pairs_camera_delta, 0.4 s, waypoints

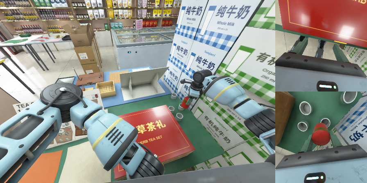R 366 65 665, -1 73 68, 41 -62 67, 53. L 20 352 380, -2 70 71, 96 -18 20, 85. Base. Head -6 42. Camera 631, 0 -74 -67

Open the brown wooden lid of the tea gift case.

R: position x=+0 y=+0 z=+0 rotation rx=-0.1 ry=+0.0 rz=+0.0 grip=-6 | L: position x=+83 y=+11 z=+36 rotation rx=-0.6 ry=+0.7 rz=+0.0 | base forward=+0 left=+0 turn_left=+0.0
